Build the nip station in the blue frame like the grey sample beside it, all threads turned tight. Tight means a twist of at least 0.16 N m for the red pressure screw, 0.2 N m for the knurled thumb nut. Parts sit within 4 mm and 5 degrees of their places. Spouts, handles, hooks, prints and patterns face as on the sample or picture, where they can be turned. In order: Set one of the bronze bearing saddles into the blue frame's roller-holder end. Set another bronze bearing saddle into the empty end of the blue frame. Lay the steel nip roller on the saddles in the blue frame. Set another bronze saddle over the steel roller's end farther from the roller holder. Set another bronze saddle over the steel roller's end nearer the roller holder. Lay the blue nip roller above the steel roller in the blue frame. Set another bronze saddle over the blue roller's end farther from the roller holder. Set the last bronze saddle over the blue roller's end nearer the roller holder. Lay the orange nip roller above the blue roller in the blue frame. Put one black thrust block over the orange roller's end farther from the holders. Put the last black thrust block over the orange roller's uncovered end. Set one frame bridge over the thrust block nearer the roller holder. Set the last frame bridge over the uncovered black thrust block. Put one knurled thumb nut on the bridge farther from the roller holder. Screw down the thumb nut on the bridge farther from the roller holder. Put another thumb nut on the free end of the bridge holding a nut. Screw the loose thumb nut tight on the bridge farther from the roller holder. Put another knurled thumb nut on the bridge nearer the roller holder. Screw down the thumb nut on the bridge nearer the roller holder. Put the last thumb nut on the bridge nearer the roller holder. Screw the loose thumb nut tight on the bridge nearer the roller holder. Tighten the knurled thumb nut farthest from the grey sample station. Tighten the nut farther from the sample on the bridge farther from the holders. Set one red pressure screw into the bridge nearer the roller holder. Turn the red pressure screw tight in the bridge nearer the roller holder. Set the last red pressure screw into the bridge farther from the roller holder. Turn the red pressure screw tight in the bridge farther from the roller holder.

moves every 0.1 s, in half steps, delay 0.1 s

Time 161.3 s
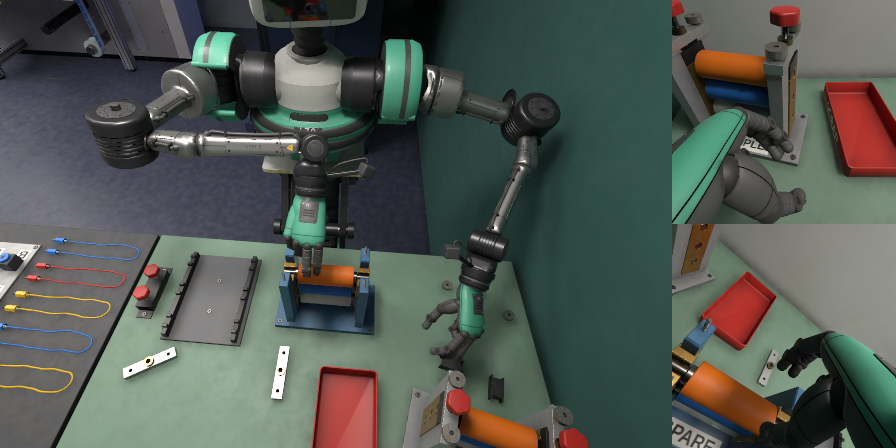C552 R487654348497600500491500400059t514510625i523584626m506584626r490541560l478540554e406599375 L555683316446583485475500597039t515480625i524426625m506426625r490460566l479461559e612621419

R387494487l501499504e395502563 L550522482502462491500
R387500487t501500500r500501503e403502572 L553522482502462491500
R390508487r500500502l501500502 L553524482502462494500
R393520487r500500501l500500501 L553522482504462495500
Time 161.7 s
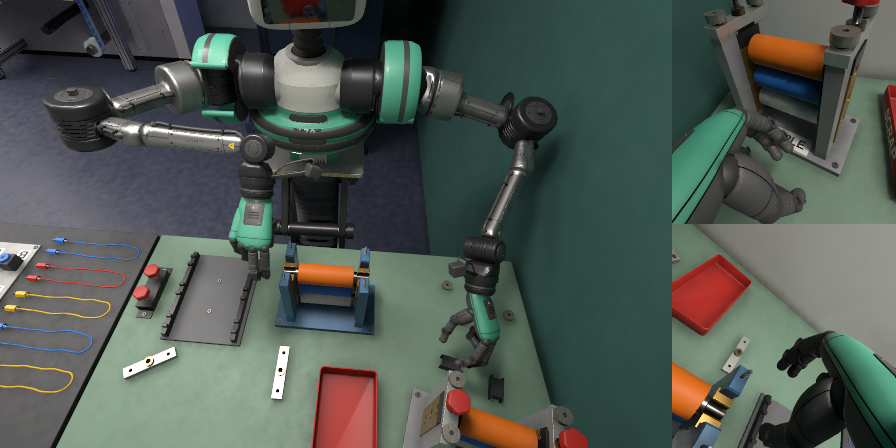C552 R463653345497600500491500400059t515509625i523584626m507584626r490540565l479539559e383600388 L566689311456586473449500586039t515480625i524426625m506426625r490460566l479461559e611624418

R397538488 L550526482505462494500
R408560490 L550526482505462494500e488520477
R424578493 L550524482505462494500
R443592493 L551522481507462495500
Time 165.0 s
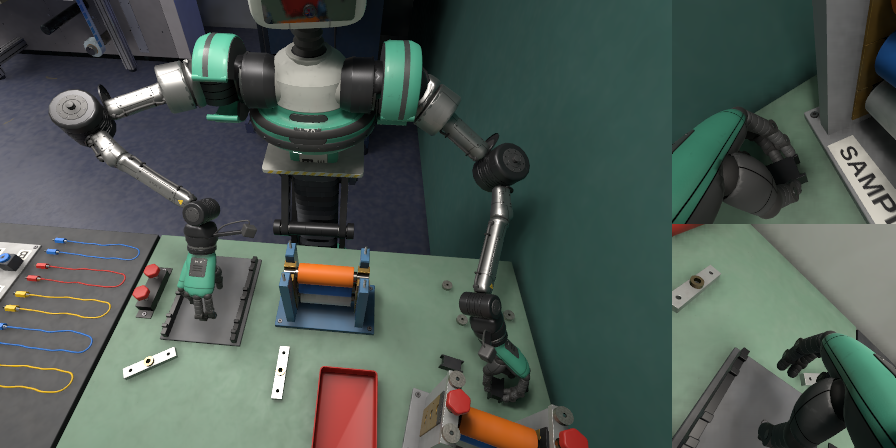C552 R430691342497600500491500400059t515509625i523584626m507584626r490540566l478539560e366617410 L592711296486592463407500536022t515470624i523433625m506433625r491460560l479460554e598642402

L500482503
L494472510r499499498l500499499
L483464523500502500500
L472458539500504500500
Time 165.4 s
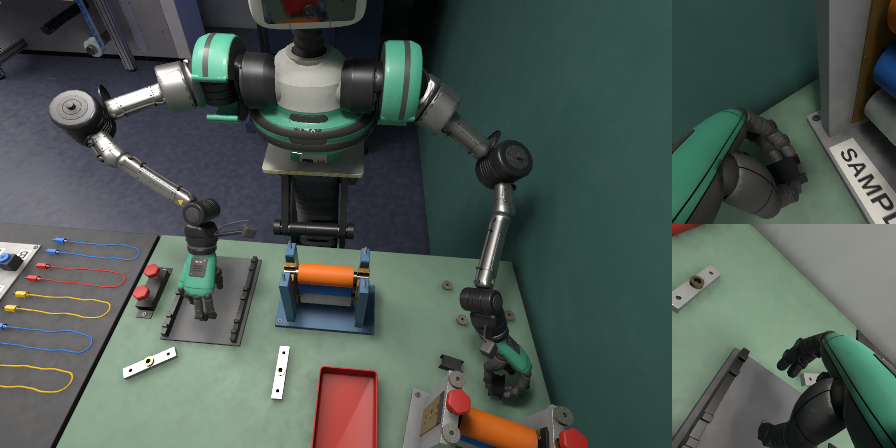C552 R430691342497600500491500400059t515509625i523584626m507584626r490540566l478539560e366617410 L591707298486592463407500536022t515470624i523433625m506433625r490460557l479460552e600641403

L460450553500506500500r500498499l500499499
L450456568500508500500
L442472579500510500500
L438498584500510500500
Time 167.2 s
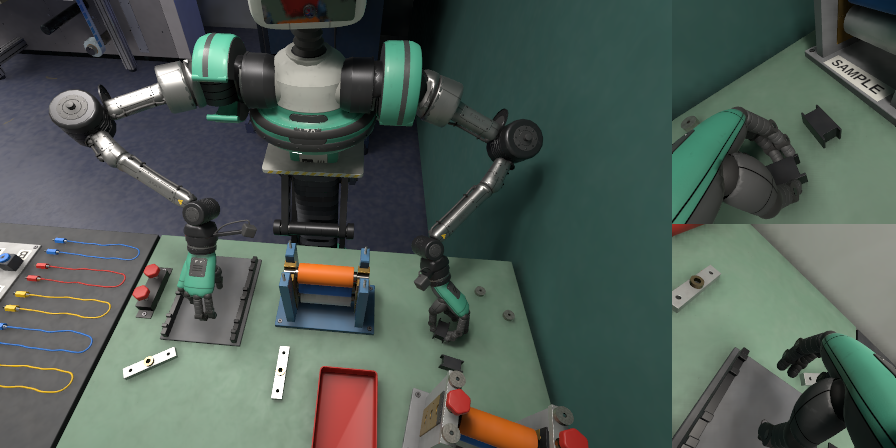C552 R430691342497600500491500400059t515509625i523584626m507584626r490540566l478539560e366617410 L568711330482592464412501547023t515471624i524433625m506433625r490458556l478458551e608635415

Lt500502500i500498500m500498500
Lt500502500i500498500m500498500
Lt500507500i500494500m500494500r500501501l500501501
Lt500507500i500495500m500496500r500503503
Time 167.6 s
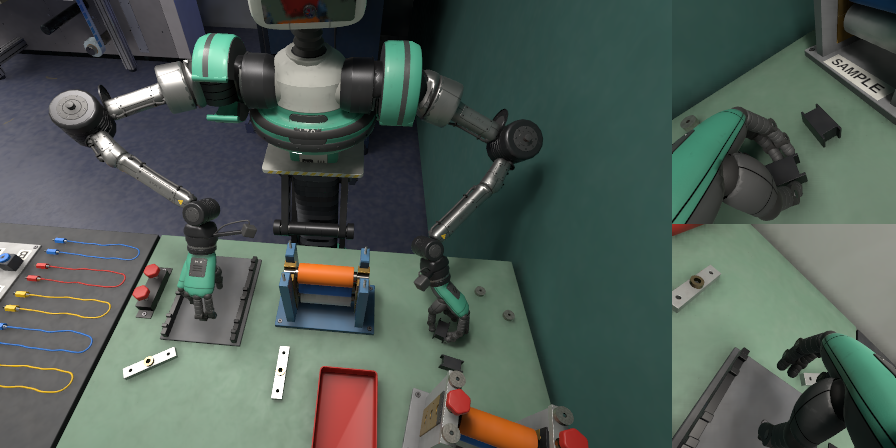C552 R430691342497600500491500400059t515509625i523584626m507584626r490540566l478539560e366617410 L568711330482592465412501547028t515473624i524430625m506430625r490458556l478458551e608635415

Li500497500m500497500r500502506l500502505
L500498500l500501504
Ll501502504
L500494500504500498500r500500502l501501503
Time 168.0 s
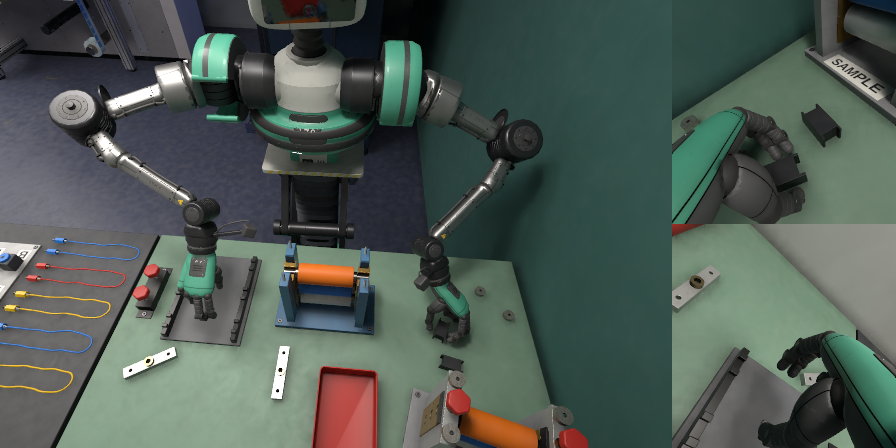C552 R430691342497600500491500400059t515509625i523584626m507584626r490540566l478539560e366617410 L568711330482592465412501547038t515480624i524426625m506426625r490460561l478460555e608635415

L500490500508500497500t500502500i500498500m500498500r500500502
L498488499515500492500r500500502
L497486497525500487500r500500502l500500502
L497486497532500485500r500500502
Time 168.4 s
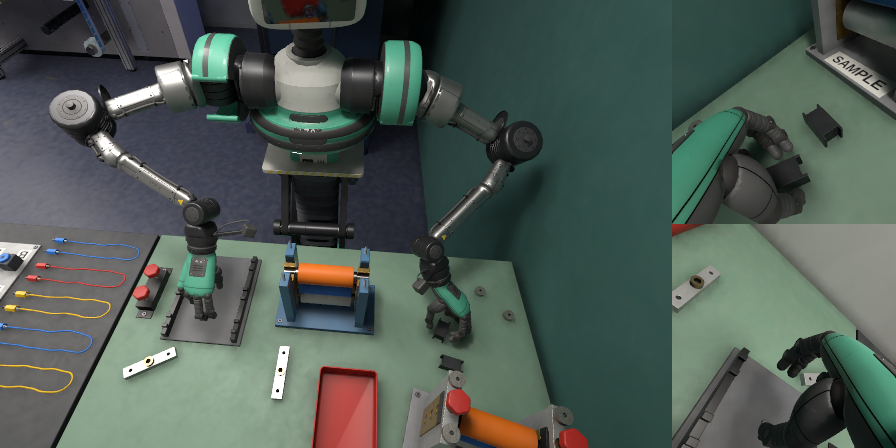C552 R430691342497600500491500400059t515509625i523584626m507584626r490540566l478539560e366617410 L568709331486595473412501547041t515481624i524425625m506425625r490460564l479461558e607635414

L497486497533500483500
L497486497534500482500
L498488496534500482500
L498490496533500483500
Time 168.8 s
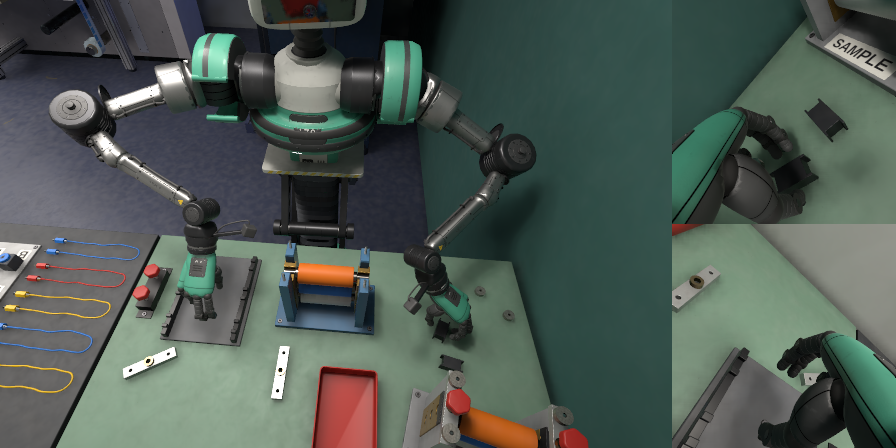C552 R430691342497600500491500400059t515509625i523584626m507584626r490540566l478539560e366617410 L568707331499600497411500547042t515481624i524424625m506424625r490460566l479461559e603639407

L498492499527500487500
L498494499519500490500
L500496500512500492500
hold
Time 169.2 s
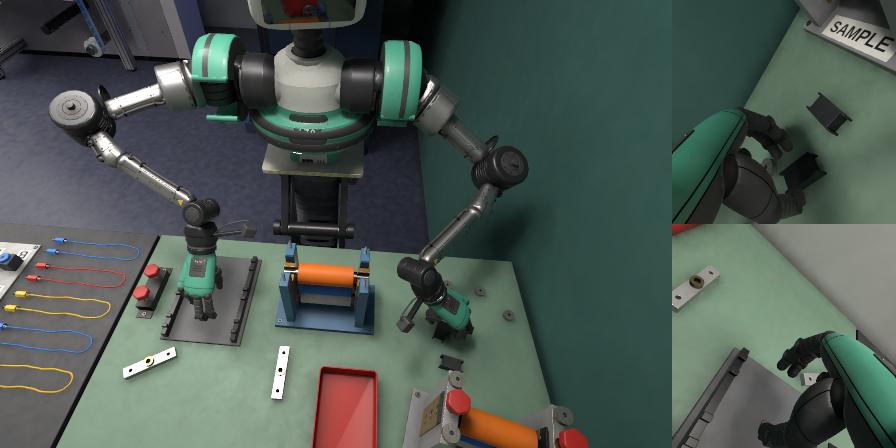C552 R430691342497600500491500400059t515509625i523584626m507584626r490540566l478539560e366617410 L568705331508598515411500546042t515481624i524424625m506424625r490460566l479461559e597642399

L500498500
hold
hold
L502512501
L503524503502502501500t500498500i500502500m500502500
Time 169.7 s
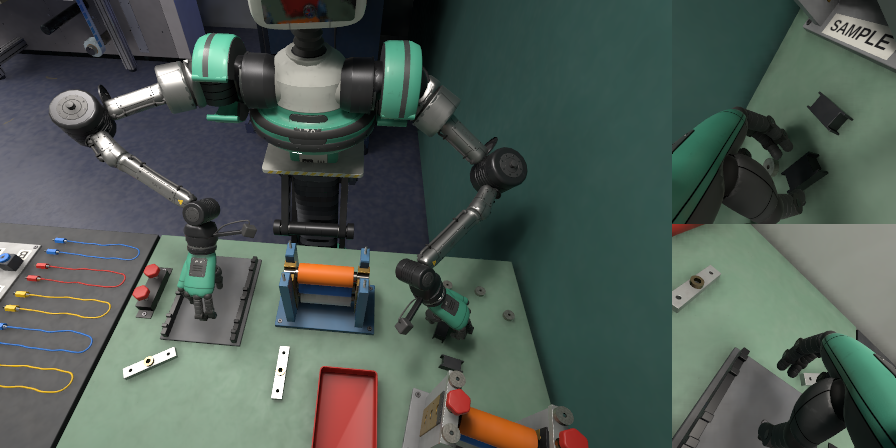C552 R430691342497600500491500400059t515509625i523584626m507584626r490540566l478539560e366617410 L568705331509598516411500546042t515481624i524424625m506424625r490460566l479461559e596642398

L503530503i500501500m500501500
L503526503500500500500t501491499i500504500m500504499r500500498l500499499
L500516503t500501500i500499500m500499500r500500501l500499500
Lt500493500i500504500m500503500r500500499l500499499
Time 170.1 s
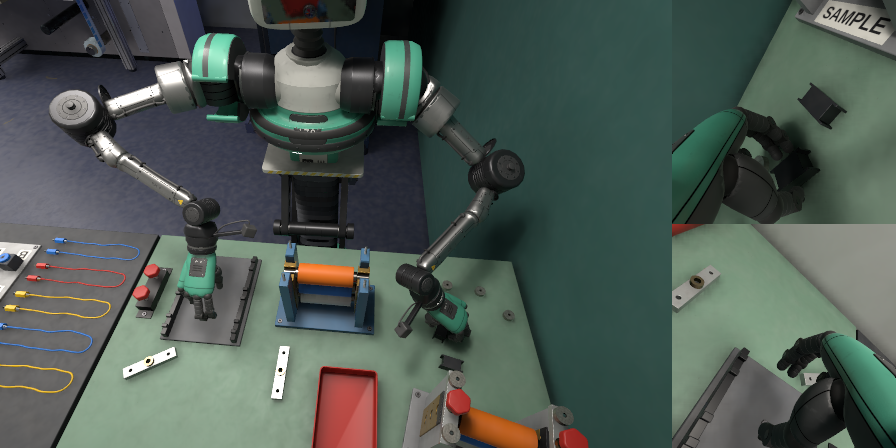C552 R430691342497600500491500400059t515509625i523584626m507584626r490540566l478539560e366617410 L569711332509598517412500547035t515477624i524427625m506427624r490460565l478461559e596644399

Lt500502501i500501500m500501501r500500501l501500501
Lt500497500i500502500m500502500l501500500
Lt500500501i500501500m500501500l500500501
Lt500494500i500507500m500506500
Lt500496500i500511500m500511500
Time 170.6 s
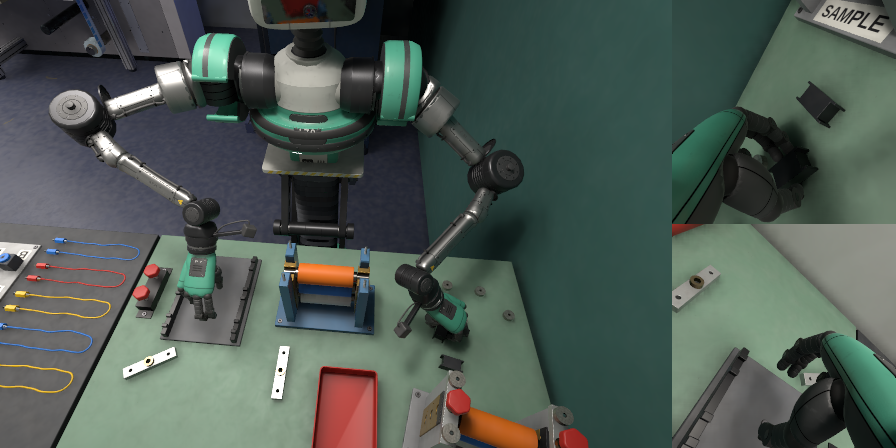C552 R430691342497600500491500400059t515509625i523584626m507584626r490540566l478539560e366617410 L568711332509598517412500547032t515475624i524428625m506428625r490460566l479461559e595644399

Lt500495500i500507500
Lt500498500i499500500m500500499
Lt501487497i499501499m500500499r500500498l501500498
Lt502479494i499506498m500504497r500500497
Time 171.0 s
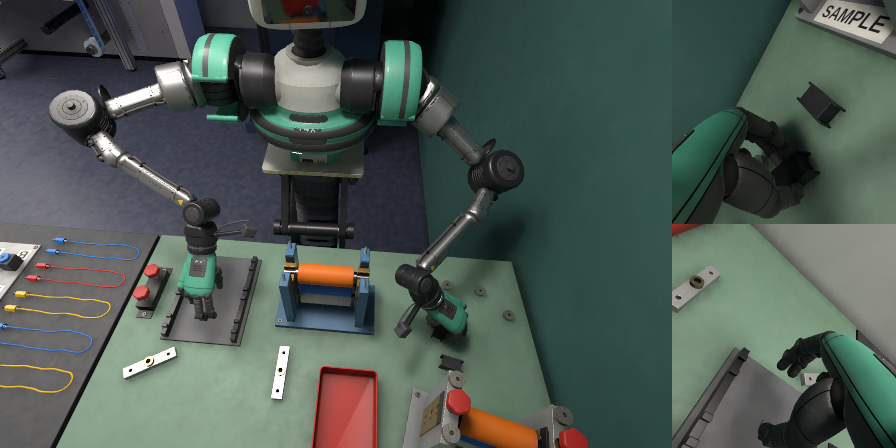C552 R430691342497600500491500400059t515509625i523584626m507584626r490540566l478539560e366617410 L568711332509598517412500547024t515474625i524435626m506435626r490460566l478461560e596644399

Lt502478493i499510497m499509497l501500497
Lm499510496r500500497
Li499512496m499511496r500500497l500500498
Lt502480493r500500497l500500498
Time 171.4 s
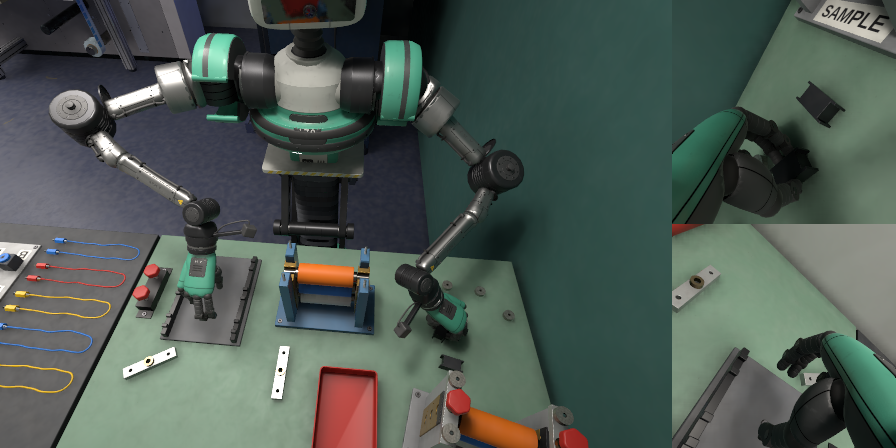C552 R430691342497600500491500400059t515509625i523584626m507584626r490540566l478539560e366617410 L568711332509598517412500547022t515470624i524433625m506434625r490460562l479460557e595644399

Li499512497r500500497l500500498
L500496500
L500488500t502479493i498511497r500499497l500499498
L499476502
L493464502500498500500
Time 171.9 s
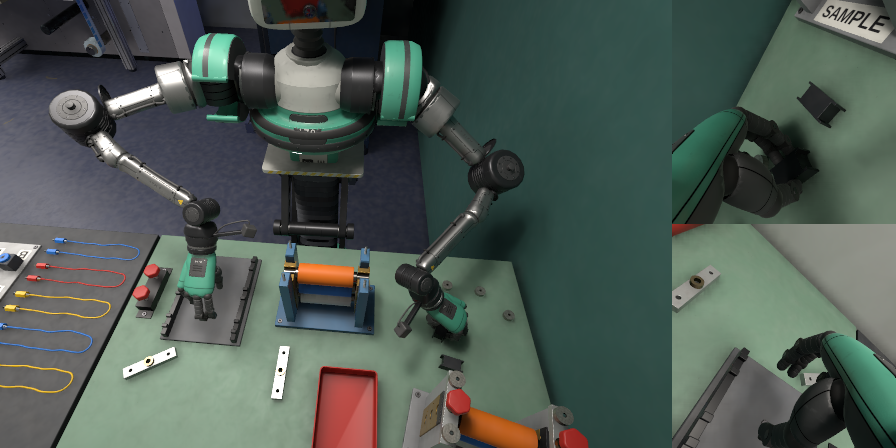C552 R430691342497600500491500400059t515509625i523584626m507584626r490540566l478539560e366617410 L568710332509598517412500547022t515471624i524434625m506434625r490460559l479460554e596644399

L486456504500496500500r499499499l500499498e502486491
L480452504500496500500
L479448506500496500500
L472436508500492500500t501479493r500499499
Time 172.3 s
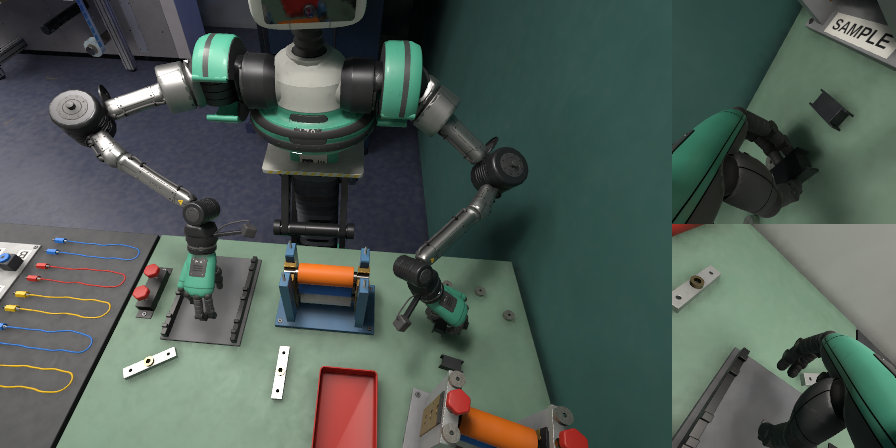C552 R430691342497600500491500400059t515509625i523584626m507584626r490540566l478539560e366617410 L566702333509598517411500545022t515471624i523434625m506434625r490459557l478459552e596642398

L465424510500492500500e494472474
L464422508500492500500e500434460
L469426508500492500500e501406456
L468428509503492500500e497398458
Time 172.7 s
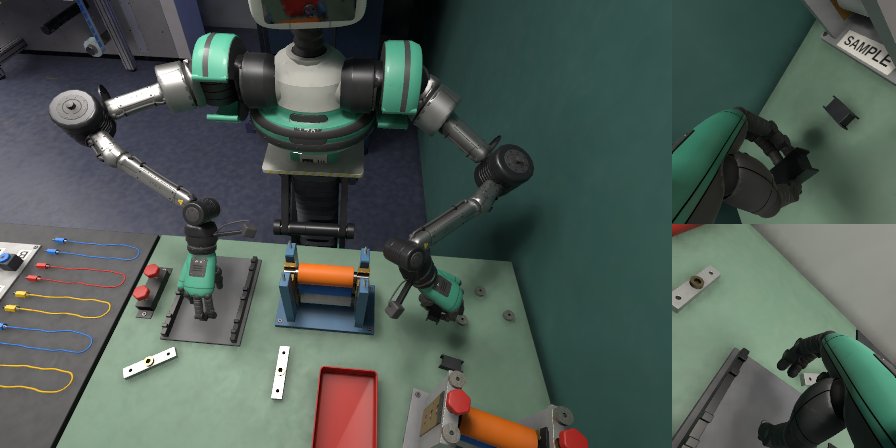C552 R430691342497600500491500400059t515509625i523584626m507584626r490540566l478539560e366617410 L559687334508598517408500540022t515471624i523434625m506434625r490458556l478459551e596635392

L464420511503490500500e487392460
L457412513500488500500e476390463
L450410515500488500500e468388467
L442414518502486501500e454396471
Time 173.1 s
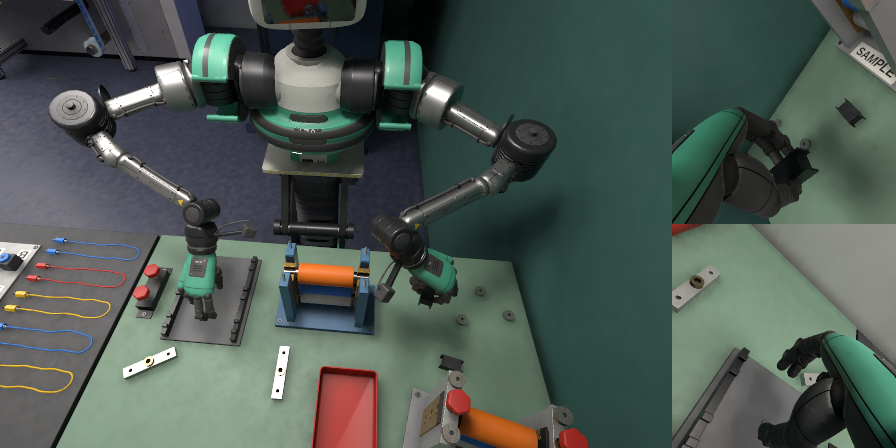C552 R430691342497600500491500400059t515509625i523584626m507584626r490540566l478539560e366617410 L551670337506598517406500533022t515471624i523434625m506434625r490458556l478459551e593612384

Re501500498 L431424522503484500500e447412473
L421438524503482500500e434418472
R500496500500500500500 L410462525500480500500e420424470
L407490528500480500500e413440472
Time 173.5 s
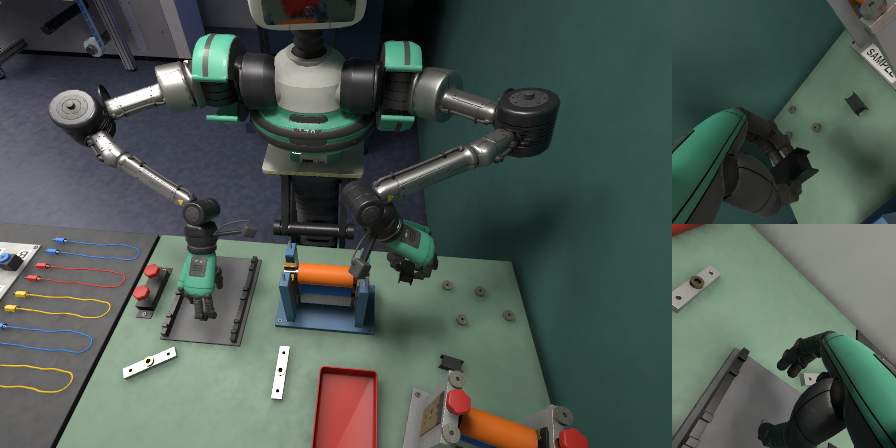C552 R430691342497600500491500400059t515509625i523584626m507584626r490540566l478539560e366616410 L539656341505598518403500524022t515471624i523434625m506434625r490458556l478459551e582592378

L421510524502484501500e420454479
L444526515502488501500e435468486
L472528508e458480493
L493524502e481492497
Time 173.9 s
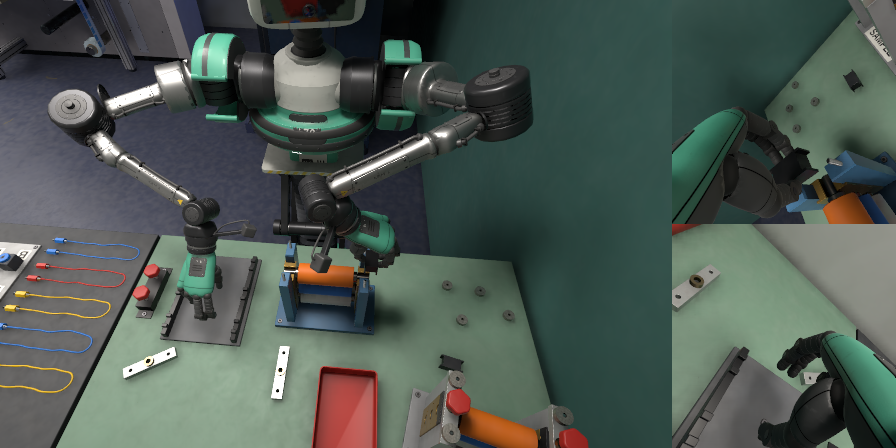C552 R430691342497600500491500400059t515509625i523584626m507584626r490540566l478539560e366616410 L520656347503598519401500511022t515471624i523434625m506434625r490458556l478459551e565582373

L500512500
hold
R500500500
hold
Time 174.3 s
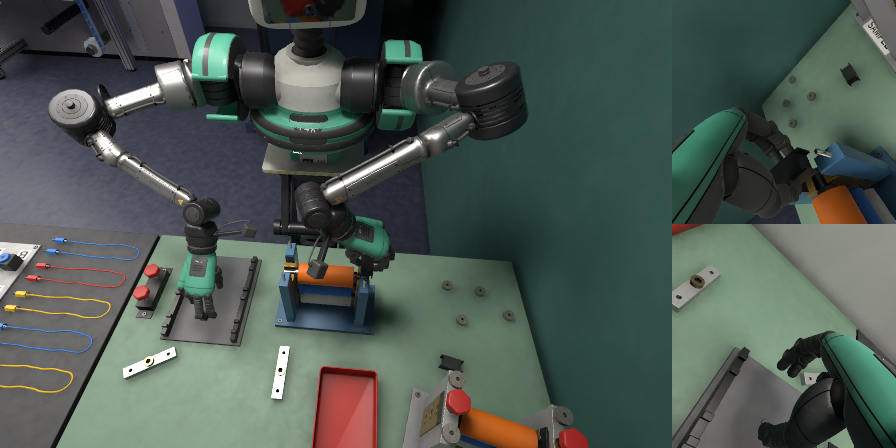C552 R430691342497600500491500400059t515509625i523584626m507584626r490540566l478539560e366616410 L519659347502598519400500510022t515471624i523434625m506434625r490458556l478459551e562581372

L500500500500498500500
L499504502
L497506503497498500500
L497508503
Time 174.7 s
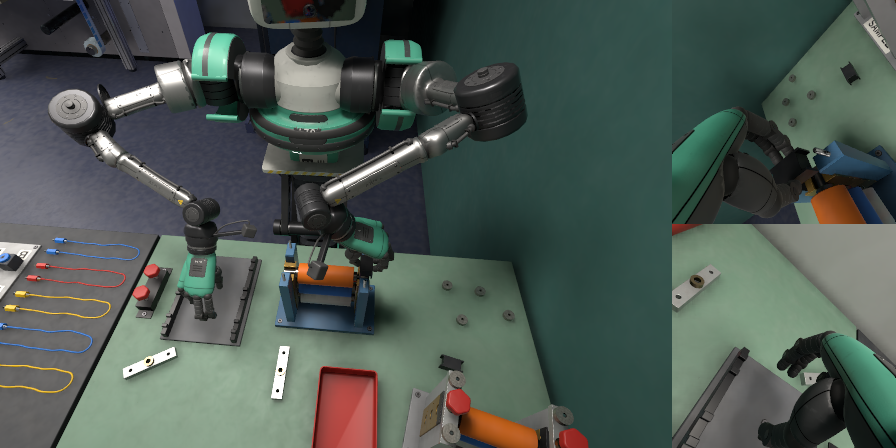C552 R430691342497600500491500400059t515509625i523584626m507584626r490540566l478539560e366616410 L518660347502598519400500509022t515471624i523434625m506434625r490458556l478459551e562581372

L499510502
L499510502
L500508500
L500508500
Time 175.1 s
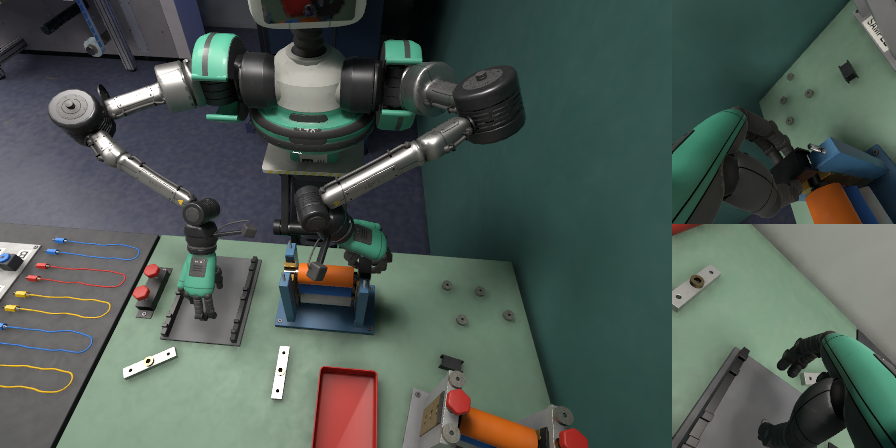C552 R430691342497600500491500400059t515509625i523584626m507584626r490540566l478539560e366616410 L518663347501598518400500509022t515471624i523434625m506434625r490458556l478459551e562582372

L502510501
L502510501
L500510500
L499510502
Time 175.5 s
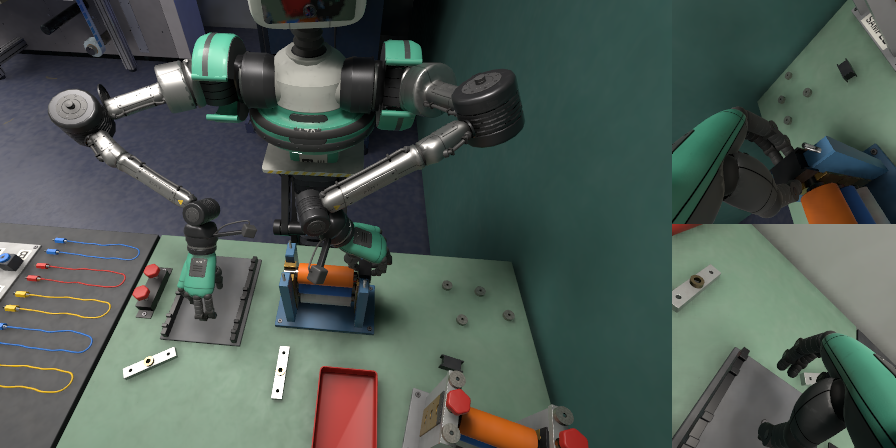C552 R430691342497600500491500400059t515509625i523584626m507584626r490540566l478539560e366616410 L518665347502598518400500509022t515471624i523434625m506434625r490458556l478459551e562583371

L499510502
L500510500
L502510501
L502508501
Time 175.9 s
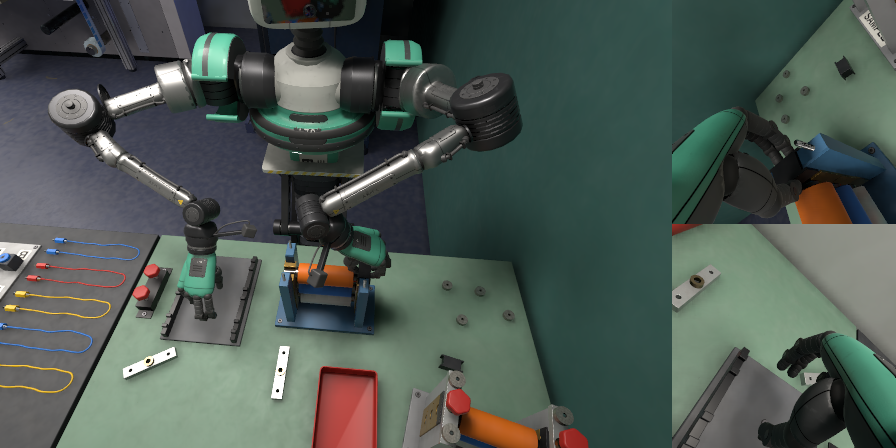C552 R430691342497600500491500400059t515509625i523584626m507584626r490540566l478539560e366616410 L518668347502598518400500509022t515470624i523434625m506434625r490458556l478459551e561584370

L499504502
L500498500
hold
hold
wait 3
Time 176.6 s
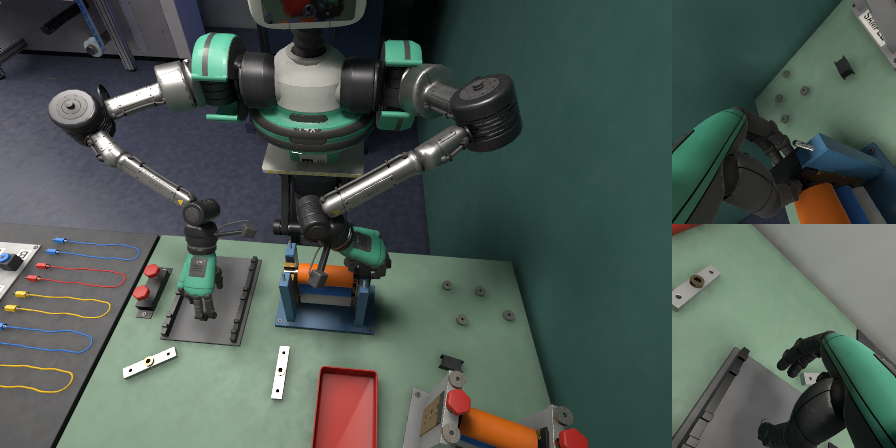C552 R430691342497600500491500400059t515509625i523584626m507584626r490540566l478539560e366616410 L518668347501598518400500508021t515470624i523434625m506434625r490458556l478459551e561585370

L499500502t501482494i499510497m500508497r500499499
Lt500493498i500504499m500504499r500499500
Lt500501500i500499500m500499500r500501500
Lr500501500
Lt500502500i500498500m500498500
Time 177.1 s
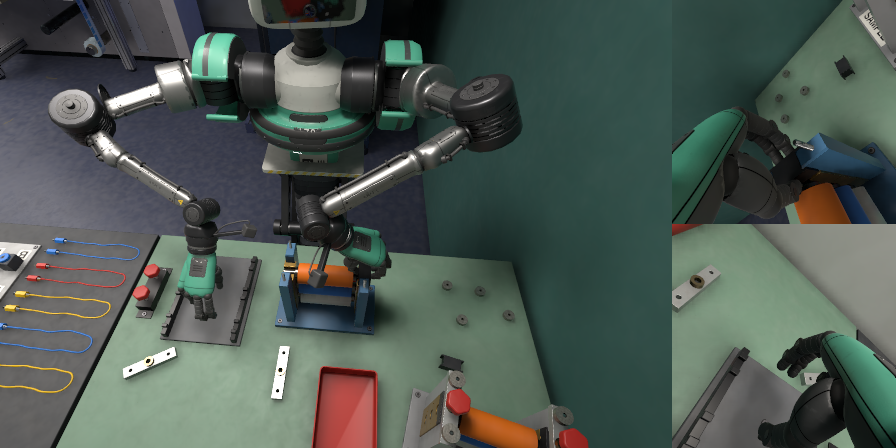C552 R430691342497600500491500400059t515509625i523584626m507584626r490540566l478539560e366616410 L518668347501598518400500508024t515471624i524433626m506432625r490458556l478459551e561585370

Lt500503500i500498500m500498500
Lt500505500i500497500m500497500
hold
Lt499506501i500499500m500500499
